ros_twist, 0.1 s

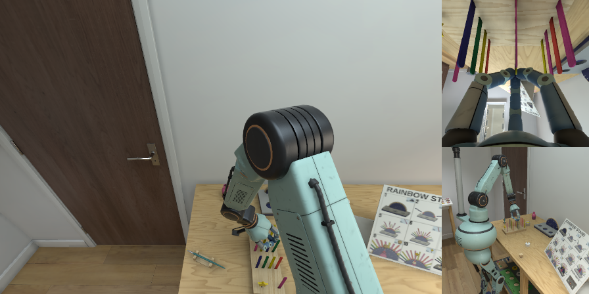R 332 -92 117, -19 -57 -80, 69 -65 31, 0, tips 0 -9 146, 7 4 146, -5 3 146. Base. Head -15 35. Camera 54 186 787, 79 -22 -57, -27 -96 0

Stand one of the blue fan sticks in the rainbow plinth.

twist: {linear: {x: -0.001, y: -0.003, z: 0.038}, angular: {x: 0.00, y: 0.00, z: 0.00}}
gripper: {position: 0.000}
thumb: {thumb_x: 0.000, thumb_y: 0.000, thumb_z: 0.000}
index: {index_x: 0.000, index_y: 0.000, index_z: 0.000}
middle: {middle_x: 0.000, middle_y: 0.000, middle_z: 0.000}
cmd_vel: {linear: {x: 0.000, y: 0.000}, angular: {z: 0.00}}
head: {pan: 0.00, tilt: 0.00}
